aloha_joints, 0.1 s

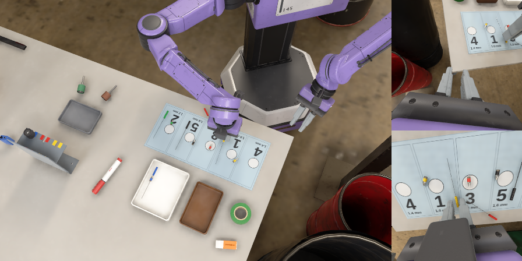R joints 103 72 81 103 -49 -112 100, 488 -364 26, 0 0 -100, -53 -85 0, 15. L joints 122 7 61 94 93 39 22, 518 -137 60, 35 -48 -80, -81 -59 0, 22. Torso joints 586. Camera 914 -465 1152, -38 1 -92, 21 98 -7
[2.128, 0.124, 1.073, 1.643, 1.619, 0.679, 0.379, 0.24, 1.793, 1.249, 1.411, 1.801, -0.851, -1.962, 1.747, 0.16, 0.586]

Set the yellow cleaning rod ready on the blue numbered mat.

[2.128, 0.125, 1.073, 1.643, 1.619, 0.678, 0.379, 0.24, 1.773, 1.255, 1.401, 1.809, -0.884, -1.924, 1.729, 0.16, 0.586]
